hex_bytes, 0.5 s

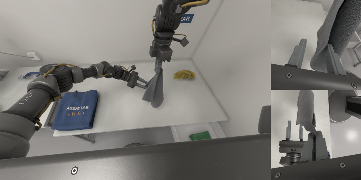R 107 339 359, 1 99 -12, 18 -12 -98, 3. L 68 546 425, 89 44 -15, -17 0 -99, 37. Base. Head -5 55. Camera 1573, 0 82 57, 100 0 0

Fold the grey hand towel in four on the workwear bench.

800800800800800800FE880180B8C3800800800A97800800800800800
